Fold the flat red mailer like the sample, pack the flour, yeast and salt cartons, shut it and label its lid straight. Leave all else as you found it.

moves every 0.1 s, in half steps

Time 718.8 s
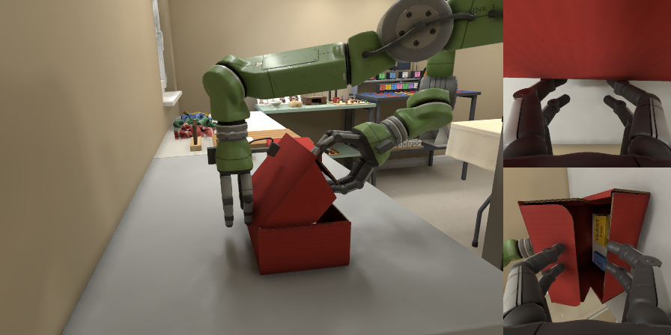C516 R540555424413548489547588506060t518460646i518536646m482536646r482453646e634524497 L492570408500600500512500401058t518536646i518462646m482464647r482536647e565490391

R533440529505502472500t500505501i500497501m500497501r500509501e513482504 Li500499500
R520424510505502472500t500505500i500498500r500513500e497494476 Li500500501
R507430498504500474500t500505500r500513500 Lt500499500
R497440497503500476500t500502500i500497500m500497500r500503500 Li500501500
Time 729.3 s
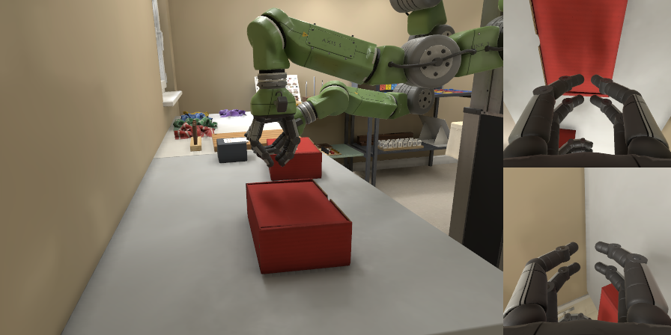C516 R502550483410542485541591507024t519480646i518520647m482520647r482480647e628530522 L513549432500600500401500488009t518513647i518488646m482488646r482513647e588502425

B486433497
B486432497
B486431497
B486431497
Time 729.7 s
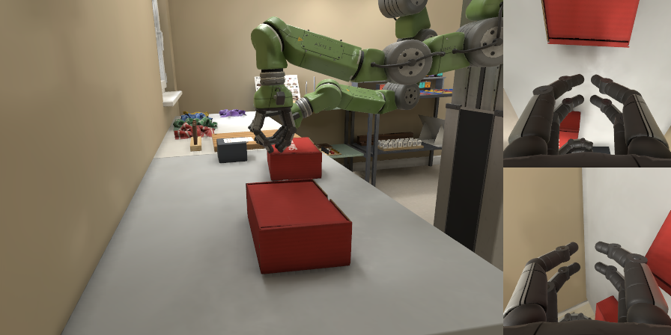C516 R505550514410542486541591507024t519480646i518520647m482520647r482480647e631530551 L515549463500600500401500489009t518513647i518488646m482488646r482513647e590502454

B485431497
B486432497
B486434497
B487437497
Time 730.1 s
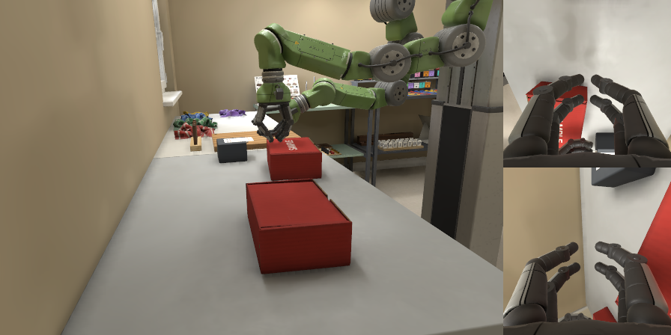C516 R508550545410542487541591506024t519480646i518520647m482520647r482480647e634530581 L517549493500600500401500489009t518513647i518488646m482488646r482513647e592502484

B487440498
B488443498
B489447498
B490451498
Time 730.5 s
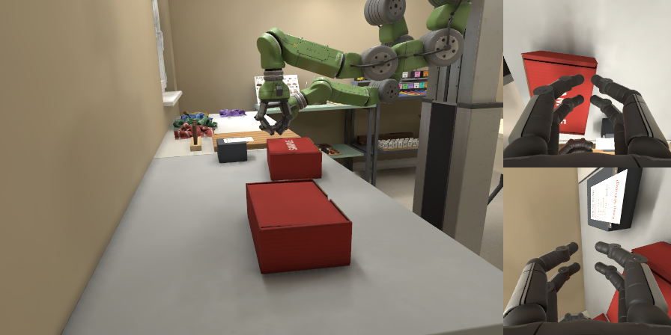C516 R510550570410542487541591506024t519480646i518520647m482520647r482480647e637530605 L519549518500600500400500490009t518513647i518488646m482488646r482513647e594502509

B491456498
B492462498
B493468498
B495473499
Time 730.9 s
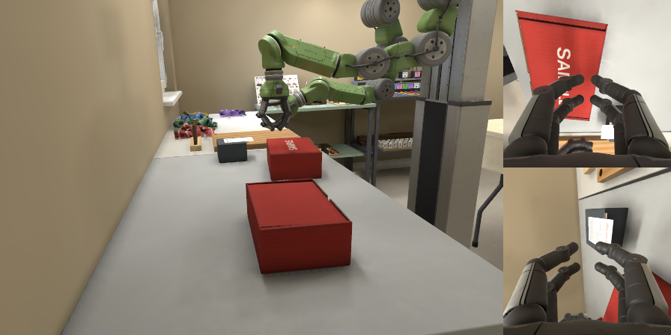C516 R512550586410542488541591505024t519480646i518520647m482520647r482480647e639530622 L521549535500600500400500491009t518513647i518488646m482488646r482513647e596502527

B496480499
B497486500
hold
hold
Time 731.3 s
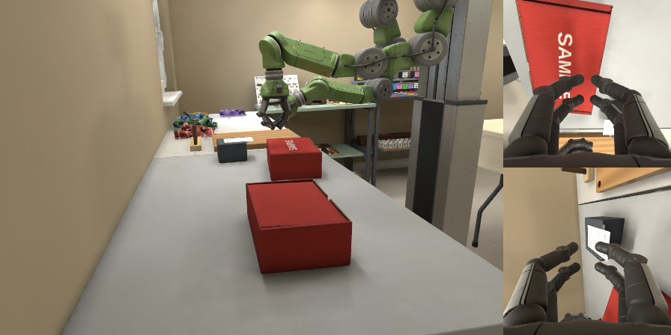C516 R512550591410542488541591505024t519480646i518520647m482520647r482480647e640530629 L521549540500600500400500491009t518513647i518488646m482488646r482513647e597502533

hold
hold
hold
hold
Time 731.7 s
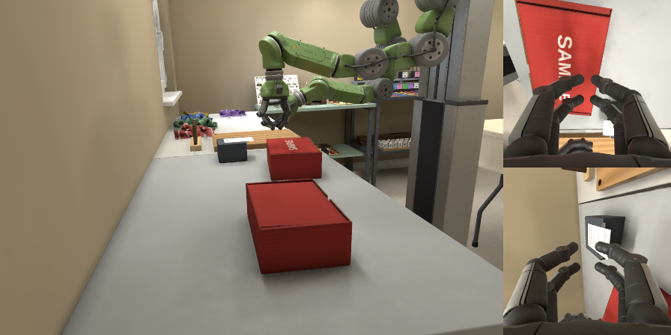C516 R512550590410542488541591506024t519480646i518520647m482520647r482480647e640530629 L521549539500600500400500491009t518513647i518488646m482488646r482513647e597502533

R501504503m500499500r500501500
R495526494t500501500i500497499m500497499r500503499
R487554488500498500500t500505498i500492497m500492497r500508497
R481572481t500501500i500498500m500498500r500502500
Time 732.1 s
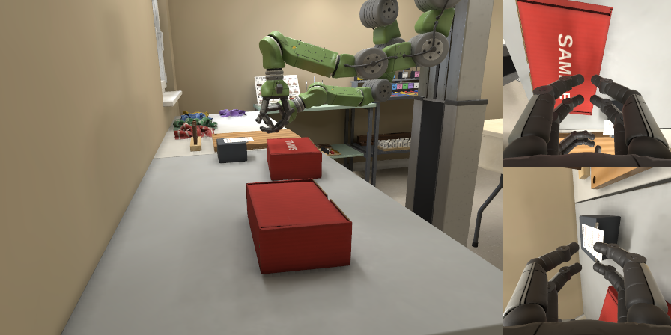C516 R510558589410542487541591506017t519482645i518516645m482515645r482485645e638531628 L521549539500600500400500491009t518513647i518488646m482488646r482513647e597502533

R478576483i500502501m500502501r500498501
R471558486
R465534491t500501501i500499501m500499501r500501501
R464512493t500504500i500496500m500496500r500504500
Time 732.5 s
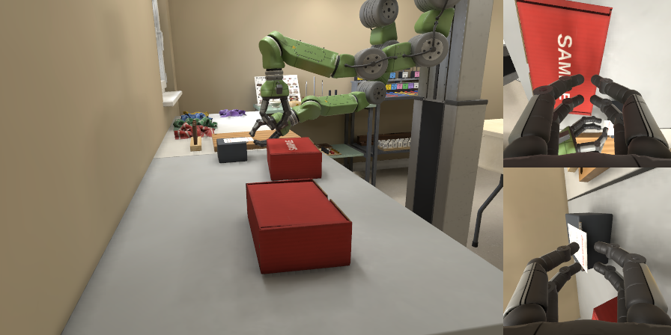C516 R503569586410542487541591506020t519482647i518518647m482517647r482483647e631532625 L521549539500600500400500491009t518513647i518488646m482488646r482513647e597502533

R470502495i500495500m500495500r500505500
R482498496t500505500i500495500m500495500r500505500
R494500498t500504500i500495500m500495500r500505500
Rt500504500i500495500m500495500r500505500
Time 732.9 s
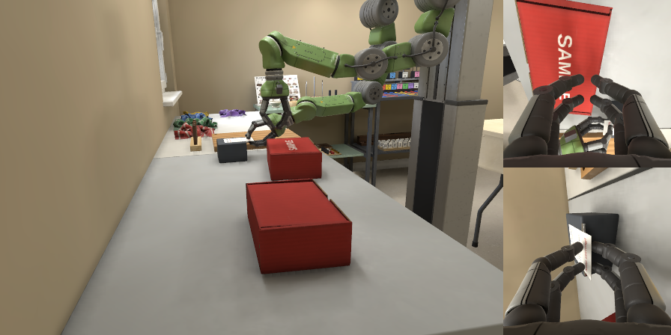C516 R500569586410542487541591506008t519488646i518512647m482512647r482489647e627532623 L521549539500600500400500491009t518513647i518488646m482488646r482513647e597502533

Rt500505500i500495500m500495500r500505500
Ri500495500m500495500r500505500
Rt500504500i500495500m500495500r500505500
Rt500505500i500495500r500501500
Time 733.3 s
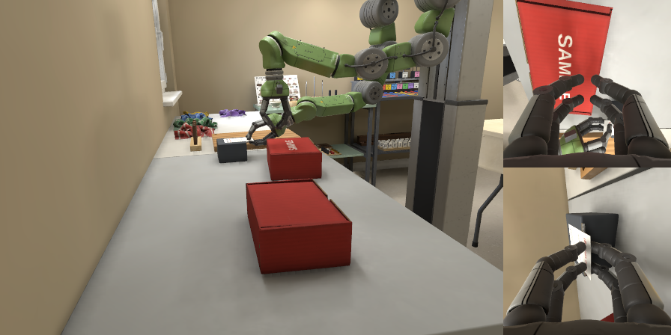C516 R500569586410542487541591506000t519492647i518508647m482508647r482492648e627532623 L521549539500600500400500491009t518513647i518488646m482488646r482513647e597502533

R502498501t500502499i500496498m500495498r500506498
Rt500506497i500490495m500489495r500512494
Rt500510494i500484491m500484491r500518490
Rm500484491r500518490
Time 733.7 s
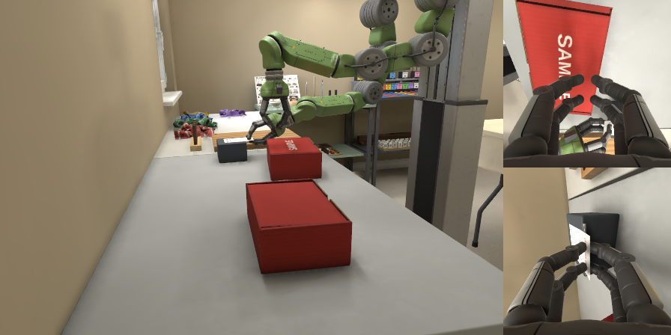C516 R500568586410542487541591506000t519493646i518506646m482506646r482493647e627532623 L521549539500600500400500491009t518513647i518488646m482488646r482513647e597502533

Rm500485492
R504498501r500517492
R508480501
R514458502
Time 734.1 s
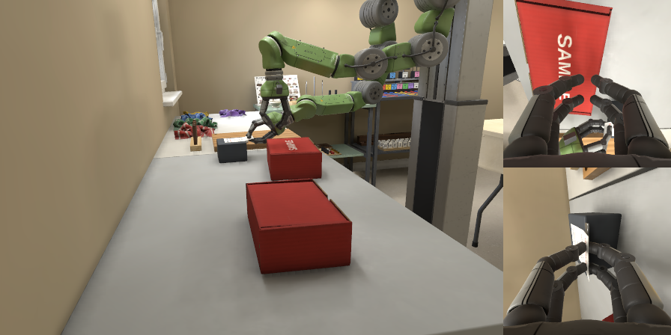C516 R500566586410542487541591506000t519493646i518505646m482505646r482494646e627532623 L521549539500600500400500491009t518513647i518488646m482488646r482513647e597502533

R520438502
R524424503500498500500
R524418503
R524422503
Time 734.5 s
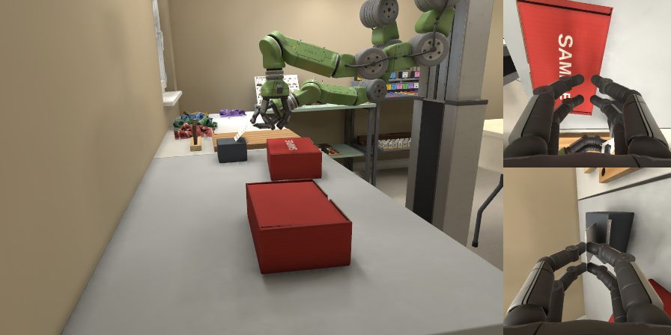C516 R505551587410542486542591506000t519493646i518505645m482505646r482494647e632530625 L522549539500600500400500491009t518513647i518488646m482488646r482513647e597502533

R515450500
hold
hold
hold
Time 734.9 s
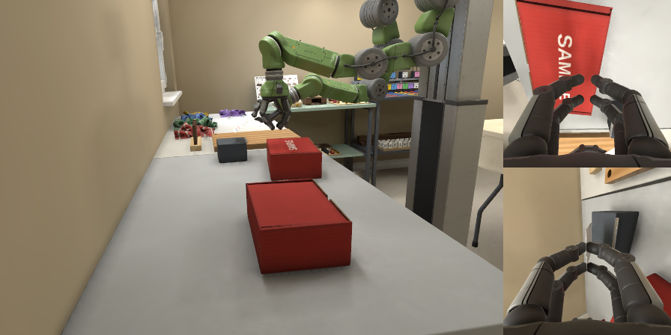C516 R506547587410542486542591506000t519493646i518505645m482505646r482494647e633529626 L521549539500600500400500491009t518513647i518488646m482488646r482513647e597502533

R525498487500502500500 L503498497
R549498471 L504496495
R568498457500504500500
R577498449500504500500
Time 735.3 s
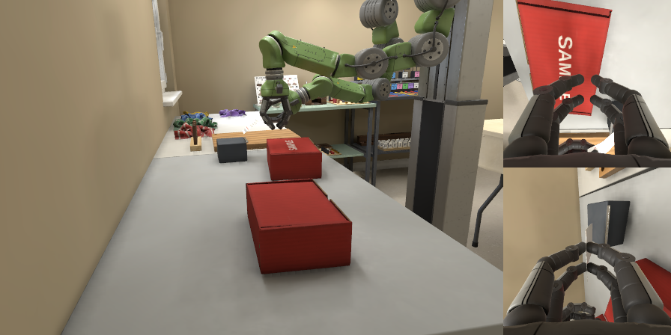C516 R516547580410542489542591505000t519493646i518505645m482505646r482494647e637529628 L522549539500600500400500491009t518513647i518488646m482488646r482513647e597502533

R583498444499504502500
R580500446500504500500i500487494m500487494r500517491
R569500455500504500500
R555500465
